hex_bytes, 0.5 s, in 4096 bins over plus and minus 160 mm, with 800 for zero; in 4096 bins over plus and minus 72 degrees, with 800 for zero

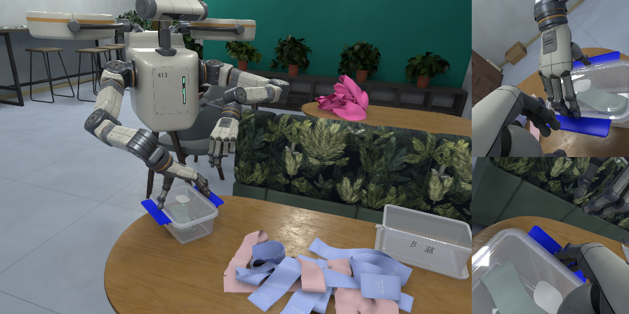R -132 480 820, 5 100 -3, 78 -3 62, 96, tips 16 -22 118, 22 115 119, 4 114 122, -12 112 119, -28 104 102. L -42 407 929, -4 99 -16, 24 17 96, 23, tips 15 -28 125, 23 -66 125, 6 -66 125, -10 -40 66, -21 -39 60. Camera 566, 1 39 92, 100 -4 0

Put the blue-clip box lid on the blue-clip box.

7FE7FE8078008008000007F07A07C480086E7B87FE88979E7FF88C7A08078767A6800800800800800800C2D800800800800800800800800800800800800800800800
